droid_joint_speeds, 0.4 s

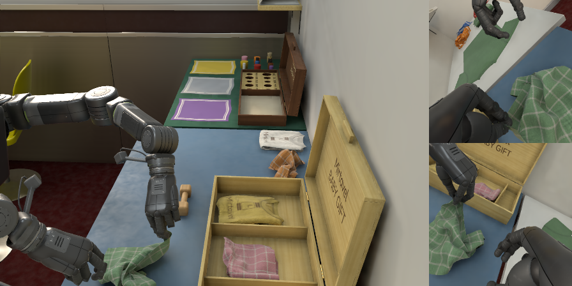R joints 83 75 -58 122 -103 71 -129, 477 -280 932, 0 24 -97, 100 0 0, 38, tips 15 21 124, 23 73 125, 6 73 125, -10 40 66, -22 39 59. L joints 106 2 -94 53 118 -58 -48, 610 -114 901, 15 -1 -99, -1 100 -1, 0, tips 14 -45 124, 25 -48 125, 6 -51 125, -10 -43 56, -22 -42 51. Torso joints 180. Base. Camera 804 -889 1561, -8 88 -47, 100 8 -1

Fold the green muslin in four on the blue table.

[0.00, 0.00, 0.00, 0.00, 0.00, 0.00, 0.00, 0.61, 0.000, 0.000, 0.000, 0.000, 0.000, 0.000, 0.000, 0.000, 0.000, 0.000, 0.000, 0.000, 0.000, 0.000, 0.000, 0.02, -0.04, -0.10, -0.24, 0.15, -0.06, 0.25, 1.00, 0.000, 0.000, 0.000, 0.000, 0.000, 0.000, 0.000, 0.000, 0.000, 0.000, 0.000, 0.000, 0.000, 0.000, 0.000, 0.001, 0.000, 0.000, 0.000]
